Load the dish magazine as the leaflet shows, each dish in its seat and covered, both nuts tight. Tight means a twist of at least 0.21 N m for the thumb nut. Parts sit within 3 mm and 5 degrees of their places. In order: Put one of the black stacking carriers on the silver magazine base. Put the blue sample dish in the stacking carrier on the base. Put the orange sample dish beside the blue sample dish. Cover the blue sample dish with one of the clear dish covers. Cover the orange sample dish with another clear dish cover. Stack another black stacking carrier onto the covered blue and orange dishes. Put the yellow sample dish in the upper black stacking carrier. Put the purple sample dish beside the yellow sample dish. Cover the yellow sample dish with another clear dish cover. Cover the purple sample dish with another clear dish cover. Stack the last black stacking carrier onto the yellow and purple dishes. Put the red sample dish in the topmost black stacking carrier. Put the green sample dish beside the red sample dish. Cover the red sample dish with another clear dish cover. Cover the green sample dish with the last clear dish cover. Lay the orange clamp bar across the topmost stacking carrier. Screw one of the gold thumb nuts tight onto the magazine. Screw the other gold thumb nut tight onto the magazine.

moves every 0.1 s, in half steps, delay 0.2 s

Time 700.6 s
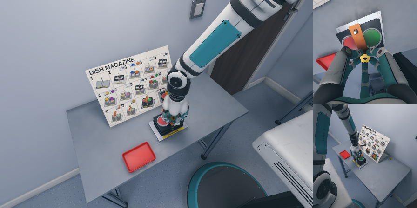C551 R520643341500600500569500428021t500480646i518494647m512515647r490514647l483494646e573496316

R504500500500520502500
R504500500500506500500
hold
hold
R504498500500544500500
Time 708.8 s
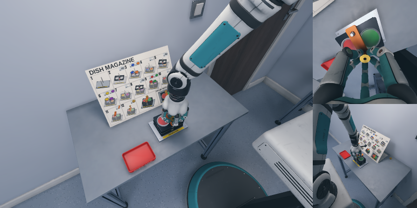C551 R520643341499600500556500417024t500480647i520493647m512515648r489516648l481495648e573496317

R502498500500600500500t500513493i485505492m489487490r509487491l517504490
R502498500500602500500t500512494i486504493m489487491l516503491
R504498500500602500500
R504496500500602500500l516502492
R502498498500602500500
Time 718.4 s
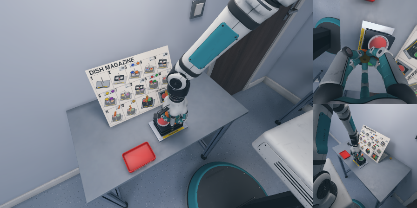C551 R520644341500600500532500595021t500482646i518494647m511515646r489515647l482495646e572496317

R502496498500600500500
R502496498500600500500
R504496498502602500500
R504496500502602500500
R502496500500574502500
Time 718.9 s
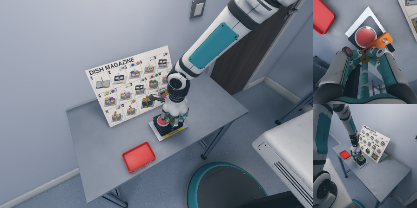C551 R520644341500600500596500527021t500482646i518494647m511515646r489515647l482495646e572496317

R502496500500532502500
R502496500500508500500
Rt500510495r511489491
Ri485505492m490489492r511490492l516501492
R502496498500498500500t500505498i493503497m495495497r505495497l508500497
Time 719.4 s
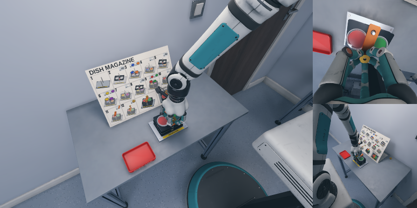C551 R520644341500600500599500484021t500482646i518494647m511515646r489515647l482495646e572496317

R502496498500496500500t500499500i500500501m500499500r500499500l500500501
R504496500500494500500i501500500m500501500r499500500l499500500
R504498500500492500500r500500499
R502498498500468500500t500500499i501500499m500501499r500501499l499500499
R502498498500430500500t500499499i501499499m501501499r500502499
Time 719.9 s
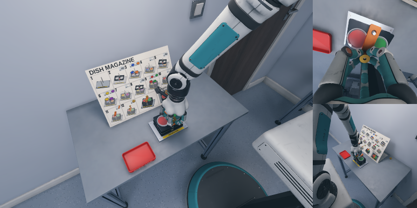C551 R520644341500600500599500487024t500480647i520493648m512516647r487516647l480494647e572496317

R504498500500406502500t500496499i503498499m503503499r499504499l497499499
R504498500500400502500t500496500i503499500r499503500l497499500
R502498500500398500500t500498500
R502498500500398500500m501501501
R502498500500400500500t500500501l499499500
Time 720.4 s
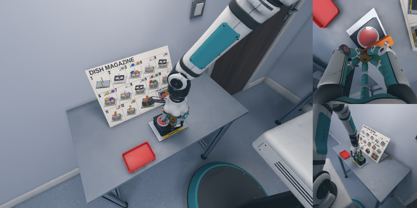C551 R520644341499600500582500558031t500476646i523492646m514519646r486519646l478493646e572496317

R504498498500400500500
R504498498500398500500
R502498500500398500500
R502498500500400500500
R502498500500400500500
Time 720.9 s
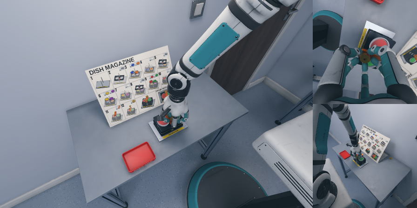C551 R521644341500600500498500600033t500476647i523492647m515520647r486519646l477493646e572496317

R502498500500398500500
R502498500500398500500
R504498498500400500500
R504498498500400500500
R502496500500398502500
